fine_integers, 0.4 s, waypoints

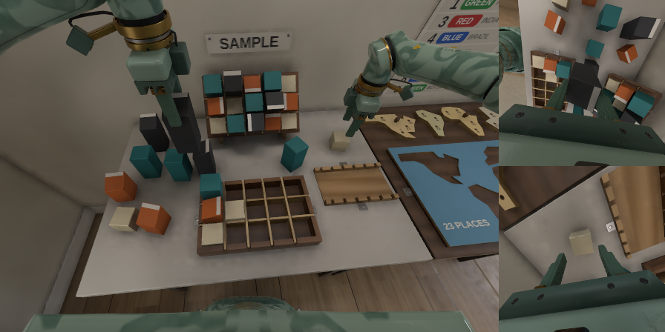R 620 -308 101, 1 0 -100, -99 16 -1, 61. L 477 136 277, 1 0 -100, 100 7 1, 48. Base. Camera 170 0 528, 57 0 -82, -1 -100 0
62008,-30760,10074,-20394,23862,-86,6104,47699,13648,27737,21408,22949,67,4821,0,0,0

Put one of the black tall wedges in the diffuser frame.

61980,-30762,10089,-20389,23856,-88,6104,42463,4635,24965,21290,23056,53,3820,-5,11,-1
